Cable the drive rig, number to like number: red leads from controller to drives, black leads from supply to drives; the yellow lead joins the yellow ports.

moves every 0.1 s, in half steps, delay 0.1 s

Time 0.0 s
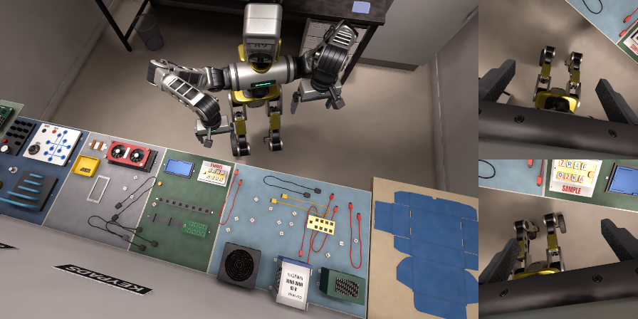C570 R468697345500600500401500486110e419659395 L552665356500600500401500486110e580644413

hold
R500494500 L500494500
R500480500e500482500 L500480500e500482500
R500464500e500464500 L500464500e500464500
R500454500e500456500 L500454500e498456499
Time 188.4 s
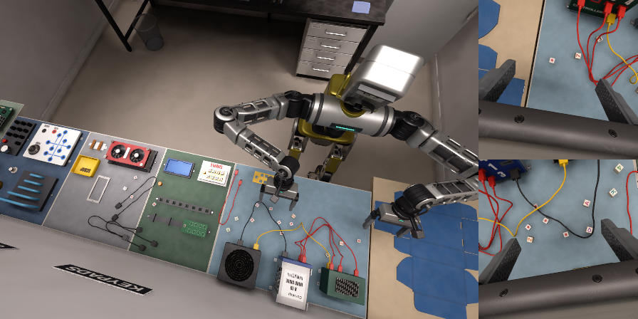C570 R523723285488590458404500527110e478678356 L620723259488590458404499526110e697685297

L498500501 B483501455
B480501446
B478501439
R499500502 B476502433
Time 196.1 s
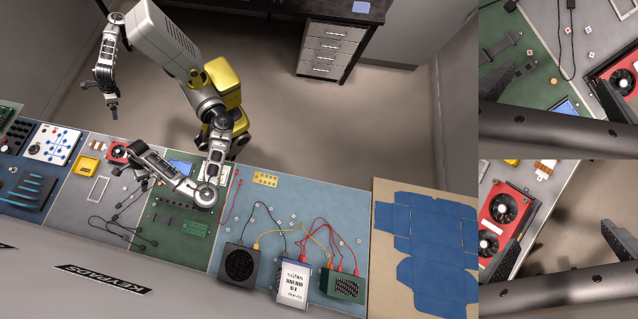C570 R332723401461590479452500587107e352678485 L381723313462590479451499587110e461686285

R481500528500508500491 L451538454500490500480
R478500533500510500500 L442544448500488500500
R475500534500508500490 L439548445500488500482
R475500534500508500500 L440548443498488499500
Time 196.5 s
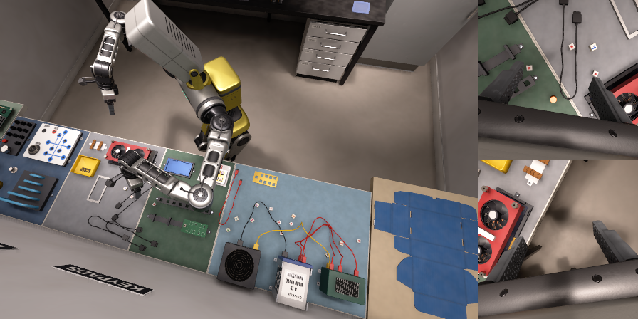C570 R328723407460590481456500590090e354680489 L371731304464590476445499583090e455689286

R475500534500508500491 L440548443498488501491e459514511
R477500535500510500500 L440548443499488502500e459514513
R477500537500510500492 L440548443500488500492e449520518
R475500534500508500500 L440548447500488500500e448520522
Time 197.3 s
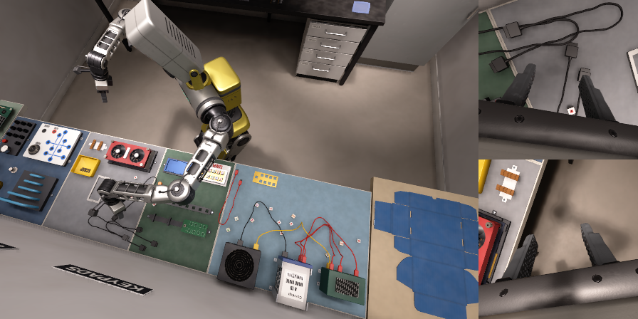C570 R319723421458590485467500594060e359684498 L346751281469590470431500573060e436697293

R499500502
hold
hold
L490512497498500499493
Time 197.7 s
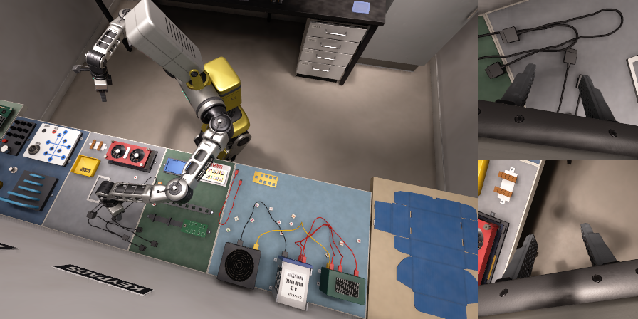C570 R318723422458590486468500595060e359684499 L345752280468590470431500572060e434698294

L478526496498500499479
L466542496
L457550496500500500495
L465550498
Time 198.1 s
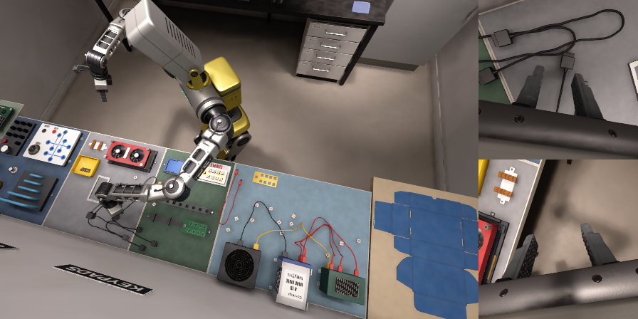C570 R318723422458590486468500595060e359684499 L340757279468590469431500572039e429701297

L477546500
L490538499
L498528499
L501516498500498500500
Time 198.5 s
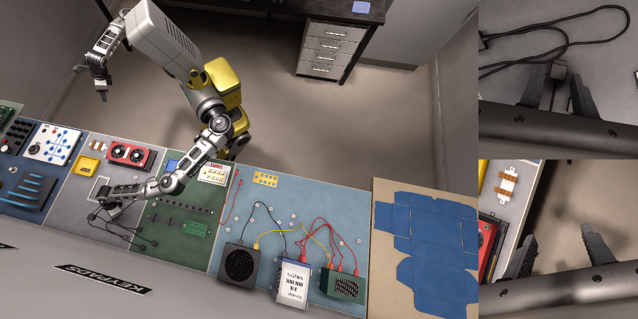C570 R318723422458590486468500595060e359684499 L335767279469590469431500572034e423707303

L500510500
L500506500
L500502500
hold
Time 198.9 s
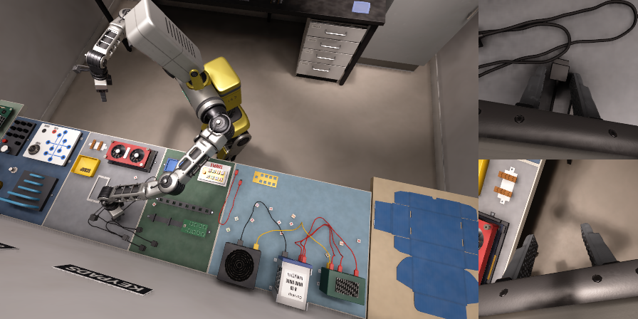C570 R318723422458590486468500595060e359684499 L335770279469590469430500572034e423708304

hold
L500500500
L500502500
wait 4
L500502500
L500504500
hold
hold
L500504500500500500466
hold
hold
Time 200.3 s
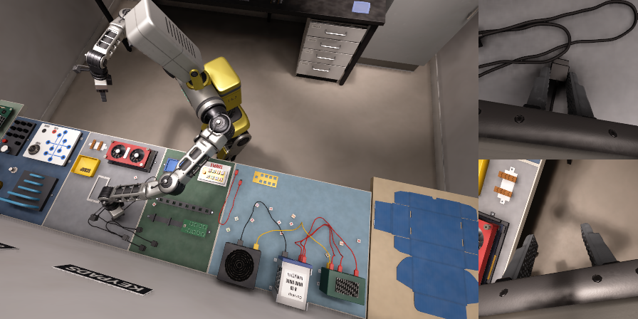C570 R318723422458590486468500595060e359684499 L335770279468590469430500572023e423708304

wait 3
L500496500
L504486501
R500500500500504500500 L512464501500496500500e517476484
R500500500498510499500 L527448500502490501500e529466473
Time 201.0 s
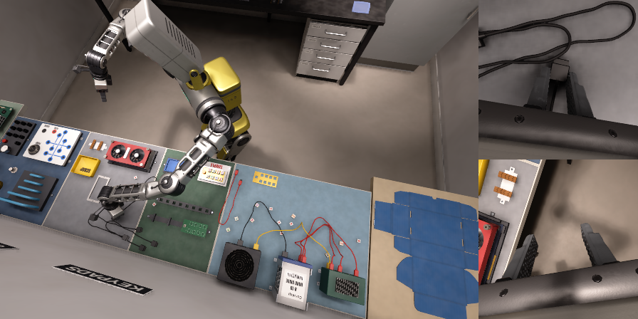C570 R318723422458590486468500595060e359684499 L335768279469590469430500571023e423708303

R500502500498510499500 L543448496503482503500e537468465
R499502502498510499500 L555456489505476504500
L562470481507470504500
L566482475507468504500
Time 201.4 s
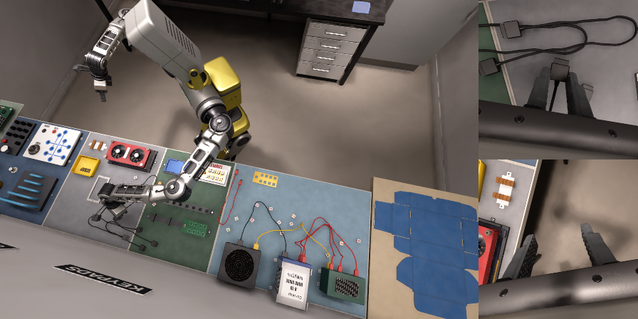C570 R318723422458590488476502597060e359684498 L346757277471590467420497560023e432701296

L566488474507468504500
L566490474508468507500
L571492479508468509500
L577496487508468509500e574494476
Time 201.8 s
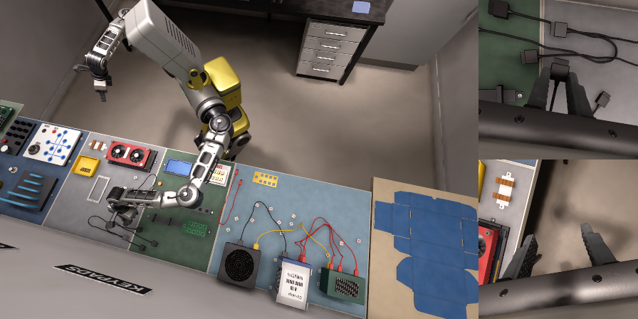C570 R318723422458590488475502597060e359684498 L360755271476591466408490538023e444700289

L581496495509468511500e577492479
L582496499511468512500
L581498501511470512500
L576500504509472511500
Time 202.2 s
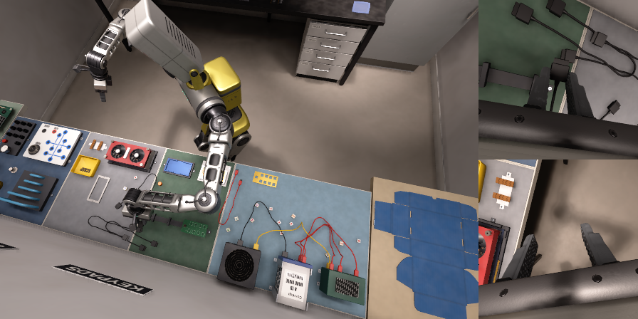C570 R318723422458590488475502597060e359684498 L378754270476591466403480514023e461699284

L558500502508480509500
L535500500505486506500
R500500500 L516500501
hold
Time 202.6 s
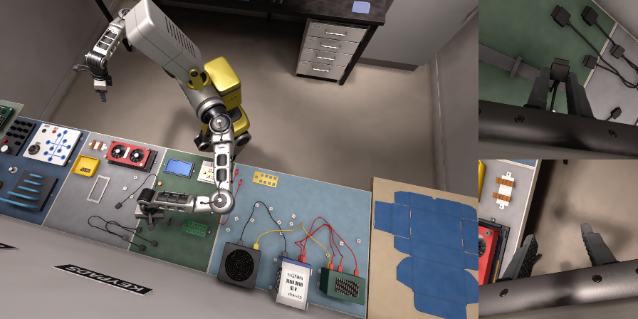C570 R318723422458590488475502597060e359684498 L389754271475591467404473499023e474699283

hold
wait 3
L498500501 B500500501
R501500498 L496500501 B500500503
R500500494 L496500501 B500500505
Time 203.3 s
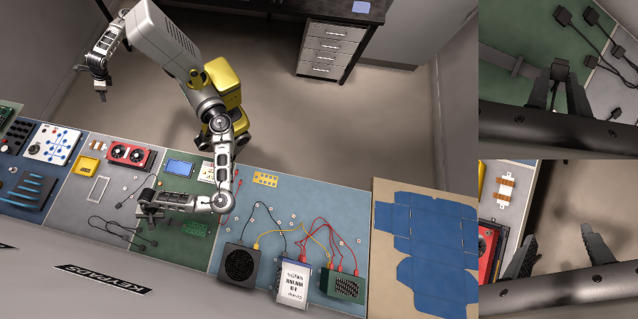C570 R318723422458590488475502597060e359684498 L389754271476591467404474499023e475699283

R500500492 L493500502500502500500 B500500506
R500500492498498499500 L491500504 B500500508
R500500492 L488500507500502500500 B500500510
R498500491500498500500 L485500508500504500500 B500500513
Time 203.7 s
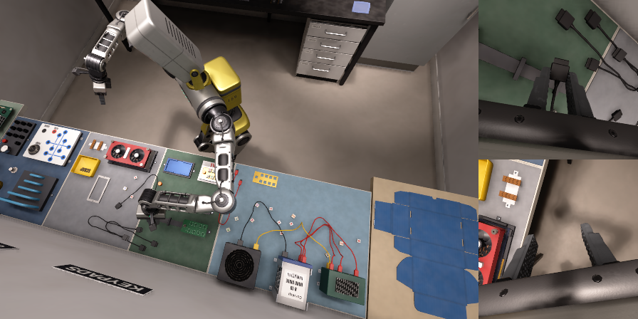C570 R318723417458590486472502596060e356684495 L391754270476591466404474498023e476699284

R499500489 L481500507500504500500 B500500514
R500500492500498500500 L479500508502504501500 B500500515
R500500494 L473500513500506500500 B500500517
R500500494500498500500 L471500514500506500500 B500500518
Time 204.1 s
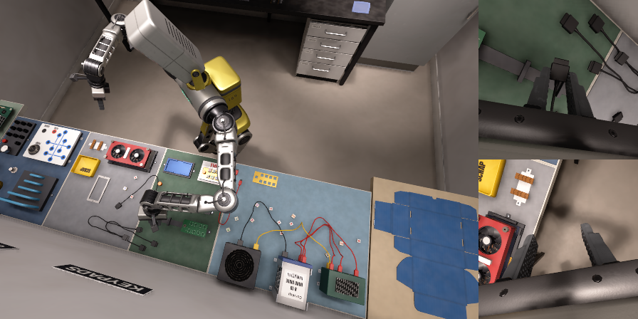C570 R318723409459590484467502594060e352683490 L393754269476591467404474496023e477700285

R500500494 L469500514500506500500 B500500519
R502500494 L466500515500508500500 B500500520
R502500494500498500500 L464500517500508500500e471494500 B500500522
R499500496 L461500518500508500500 B500500523
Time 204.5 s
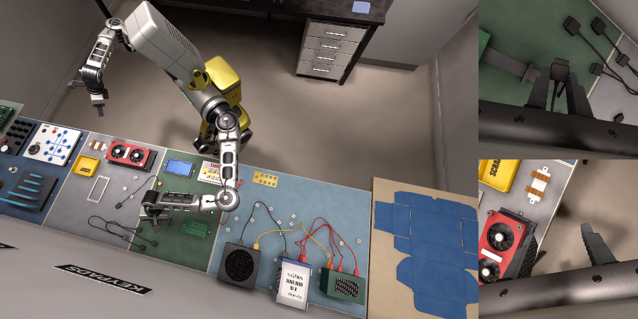C570 R319723400460590481461502592060e347683482 L394754269477591466404474496023e479700286

R499500496 L458498517499508502500 B500500523
L457500519499508502500 B500500523
L456500521500508500500 B500500523
R500500500 L455500520500510500500 B500500524
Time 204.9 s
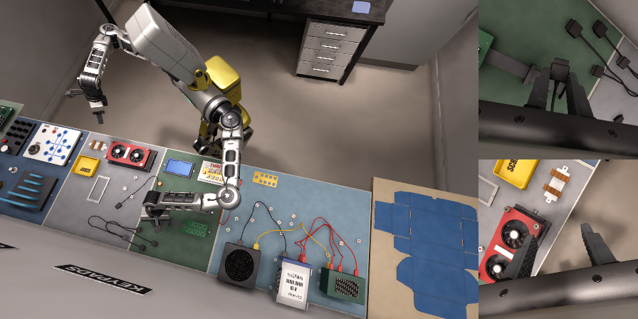C570 R320723389462590478453502588060e342683474 L395754268476591466404473495023e480700288

R501500498e501492502 L455500520500510500500 B500500524
L455500520500510500500 B500500524
L455500520500508500500 B500500523
R499500502 L453500519500508500500 B500500523
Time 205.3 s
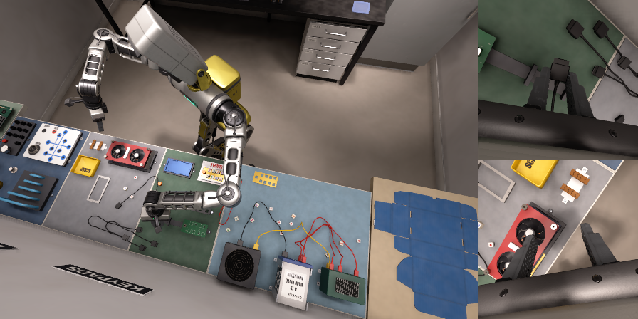C570 R322723379464590475447502585060e338682465 L396754268477591466404474495023e480700290

L455498520500510500500 B500500522
R499500502 L456498521500510500500 B500500521
R499500504 L457500519499508502500 B500500520
R499500504 L458500517500508500500e467492505 B500500519
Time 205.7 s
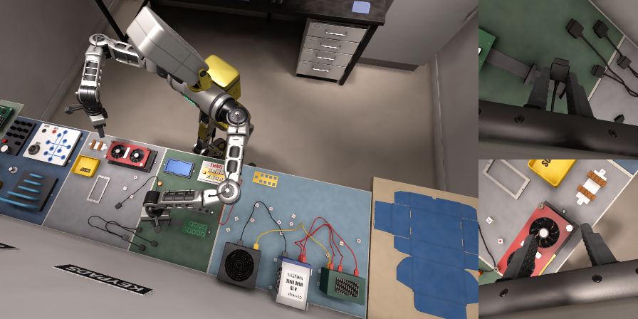C570 R324723370465590473442502581060e335682457 L395754268477591466404474495023e480701292

R499500504 L459500517500508500500 B500500518
R498500506500502500500 L462498516500508500500 B500500517
R498500506 L466500515500508500500 B500500516
R496500505 L469500514500506500500 B500500514
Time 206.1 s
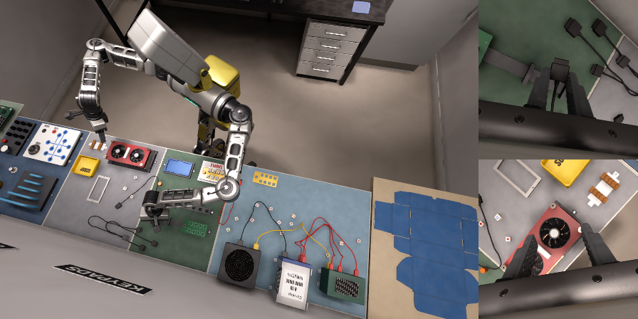C570 R327723364467590471438502578060e333682451 L395753268477591466404474495023e479700295

R496500505 L469502514500506500500 B500500512
R498500508500502500500 L471500514500506500500 B500500510
R498500508 L476500512500504500500 B500500508
R498498508500502500500 L481500509500504500500 B500500506
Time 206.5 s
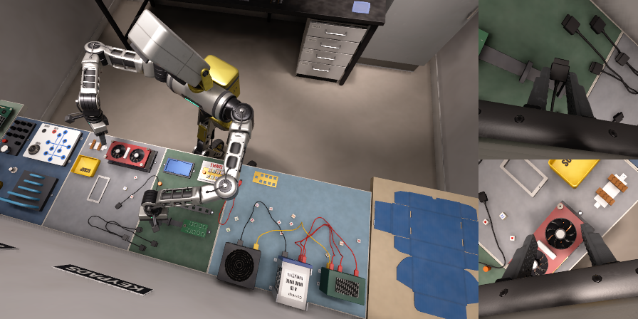C570 R328723361467590470436502577060e332683448 L393754269476591467404474496023e478701297

R498500508 L483500508 B500500505
R498500506500502500500 L488500505500502500500
R496500505 L491500504500502500500
R496500507500502500500 L491500504
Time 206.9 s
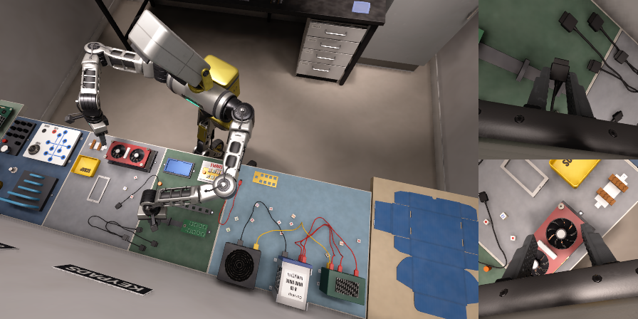C570 R328723361467590470436502577060e331683447 L392754270476591467404474497023e476701298

L493500504
R499500502
hold
L501500498500502500500
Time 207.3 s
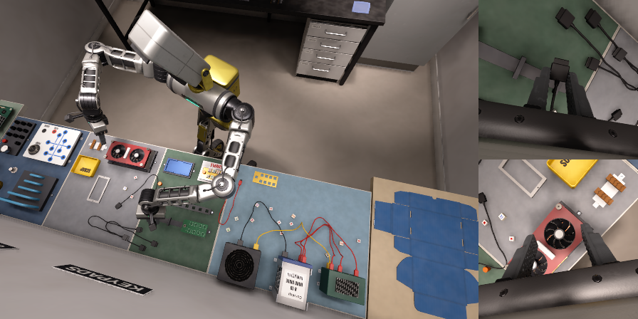C570 R327723362467590471436502577060e331683448 L390754270476591467404474498023e475701298

hold
hold
R504506487
R508514471
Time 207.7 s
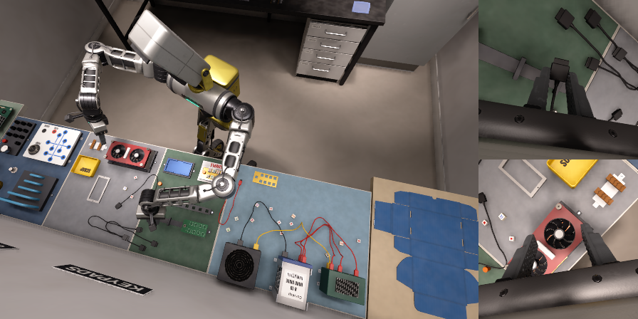C570 R327723362467590471437502577060e331683448 L390754270476591467404474498023e475701298

R513524448
R516532430
R520538416
R523542413502502501500
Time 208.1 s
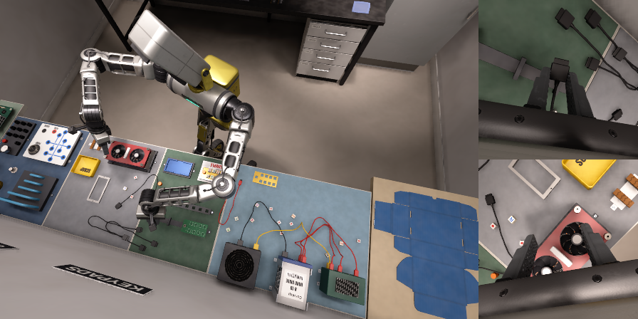C570 R330729349467590471437502577060e330682437 L390754270476591467404474498023e475701298

R523542413
R523540413e518500409
R524540411
R522538411499500502500
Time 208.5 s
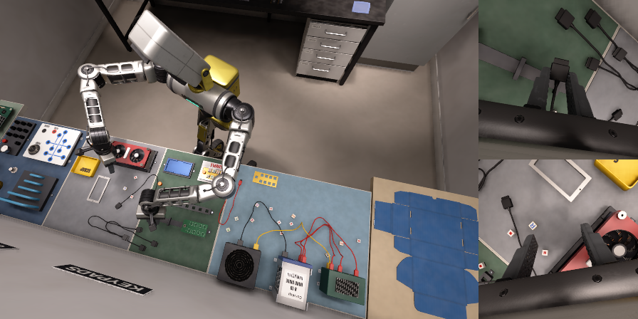C570 R335738330467590472437501578060e333683416 L390754270476591467404474498023e475701298

R521540413
R521540413
R523538415
R521534423
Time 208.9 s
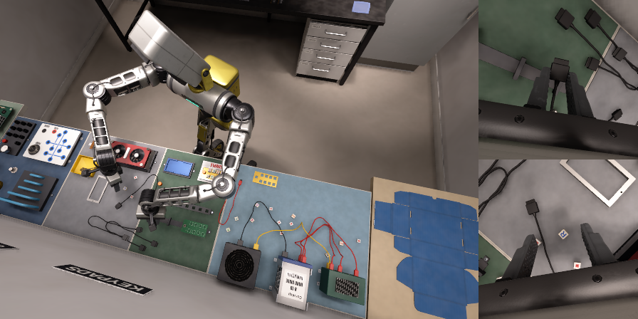C570 R340747310466590473437500578060e340687397 L390754270476591467404474498023e475701298

R515526442
R509516463499502502500
R503506482
R500500494500500500500
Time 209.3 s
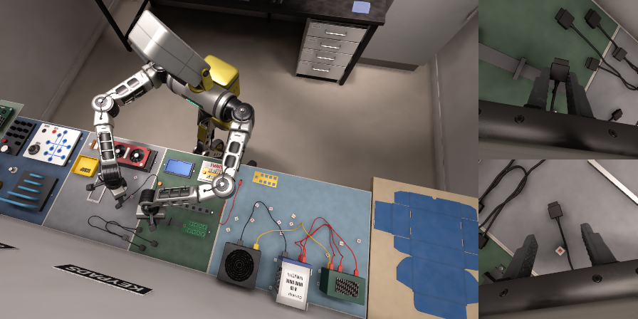C570 R343752299465590473438500579060e348692384 L390754270476591467404474498023e475701298

hold
hold
R492512493500496500493
R481526486500492500479
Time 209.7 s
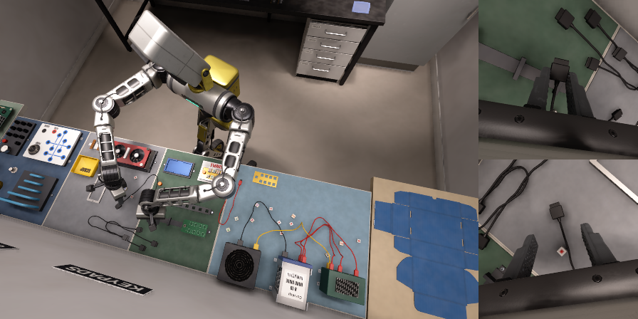C570 R343752298466590473438500578060e349693384 L390754270476591467404474498023e475701298

R473544479500490500500e509524490
R470552475498488499495e513530483
R477554479498490499500e514530487
R483546487499494502500e513528491
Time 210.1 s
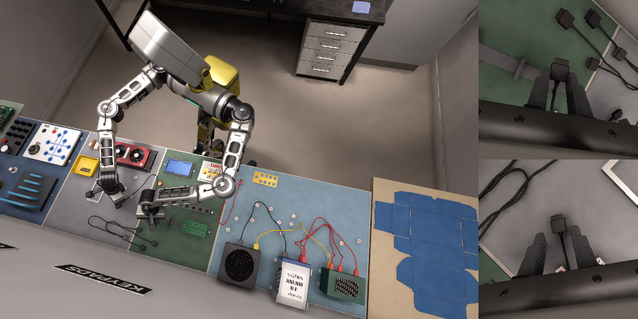C570 R337762294468590470432500573034e351698381 L390754270476591467404474498023e475701298

R493534494499496502500
R499528498
R501518498
R500510500
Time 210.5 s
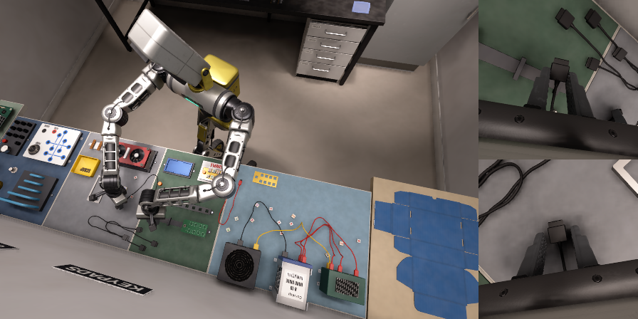C570 R336769292469590469430500571034e353703380 L390754270476591467404474498023e475701298

hold
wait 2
R500504500501500498466
hold
hold
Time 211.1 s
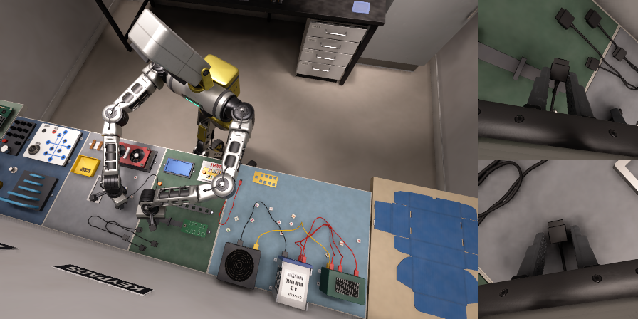C570 R336770292469590469430500571032e354703380 L390754270476591467404474498023e475701298

R502504499500500500500
hold
hold
R502498501 L500500500
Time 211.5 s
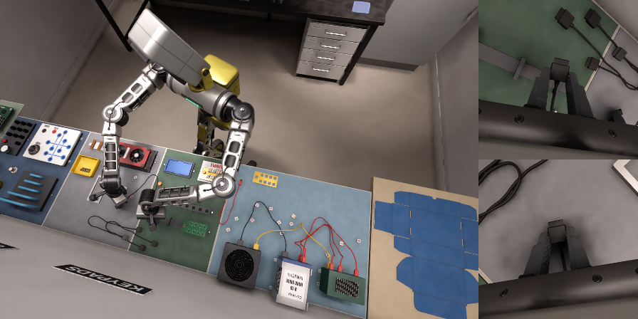C570 R336770293468590469430500571023e354703380 L390754270476591467404474498023e475701298

R502486501 L500496500
R501462504 L501480504500502500500
R502438509 L501462511
R502420515499498498500 L501444517499504498500
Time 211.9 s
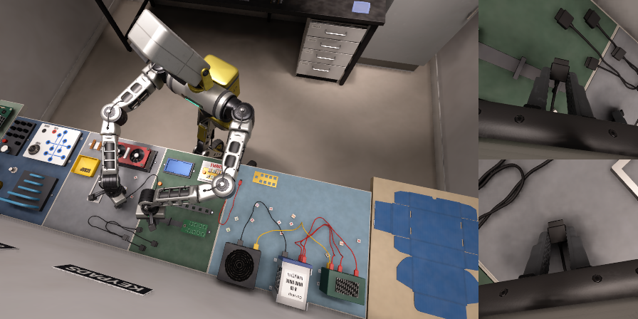C570 R336766293469590469430500571023e352701381 L390752270475591467404474499023e475700298

R505410518e475448530 L502432521499506498500
R504404522499498498500e478446527 L501424525501506498500
R506404523e483446528 L503422526501506498500
R508408529499498498500 L501424534499506498500
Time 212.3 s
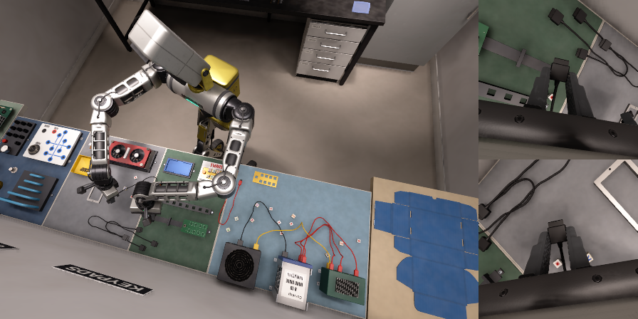C570 R337747297470590467429502570023e347691386 L391738275475591468403475503023e476694298

R510412538499498498500 L502430542499508498500
R511414549499496498500 L503434553499510496500
R513418556499496498500 L505438560499510496500e496460507
R512420558499496496500 L504440564499510496500
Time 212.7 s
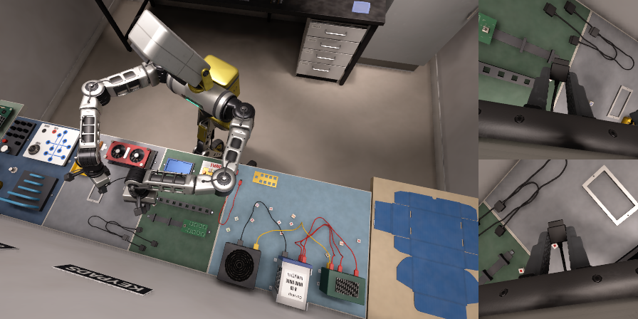C570 R339727305472590466427504569023e342681395 L391722284475592468403477509023e476686299

R515422556499496496500 L507442562499510496500
R523432557501496498500e488468547 L515450554497514495500
R531444557500496500500e493466544 L527458543495518494500
R542460554502494501500 L542468529492522493500
